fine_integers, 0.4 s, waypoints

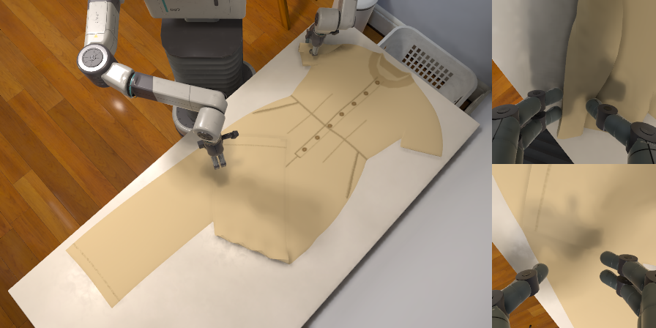R 598 74 173, 0 0 -100, 94 34 0, 57, tips 0 -37 145, 12 37 146, -12 37 146. L 66 449 32, -23 -6 -97, 97 10 -24, 25, tips 0 22 146, 12 -20 147, -12 -20 147. Camera 1018 182 1351, -31 0 -95, 0 100 0
59849,7445,17305,17997,25702,-31,5732,0,-3749,14521,1151,3693,14627,-1152,3692,14627,6575,44890,3175,-19933,-22297,3061,2497,0,2190,14555,1151,-2009,14657,-1152,-2025,14679

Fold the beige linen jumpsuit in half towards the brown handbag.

59838,7448,17310,17993,25702,-22,5794,0,-3781,14525,1151,3738,14609,-1151,3737,14609,2978,45934,3140,-19933,-22296,3066,3609,0,2770,14553,1151,-2673,14659,-1151,-2675,14663
